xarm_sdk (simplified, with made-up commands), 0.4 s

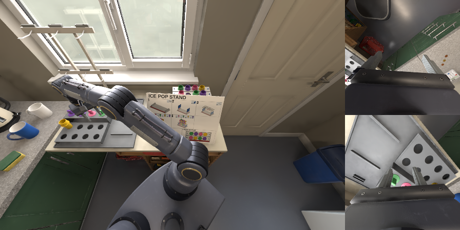R 626 -13 152, 0 0 -100, 0 100 0, 52. L 340 462 323, 0 0 -100, 0 100 0, 110. Base. Head -45 53. Camera 21 -55 688, 43 -43 -79, -70 -71 0
right.set_servo_cartesian([626.2, -12.9, 152.2, 180.0, 0.2, -179.9])
right.set_gripper_position(404)
left.set_servo_cartesian([340.4, 461.6, 323.4, 179.9, 0.1, -180.0])
left.set_gripper_position(850)
base.move(0.0, 0.0, 0.0)
head.move(-44.7, 52.6)

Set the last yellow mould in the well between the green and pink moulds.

right.set_servo_cartesian([628.7, -10.4, 150.2, 180.1, 0.0, -179.9])
left.set_servo_cartesian([343.7, 464.4, 321.2, 180.0, -0.1, -180.0])
base.move(64.4, 63.1, 0.1)
head.move(-44.6, 52.6)
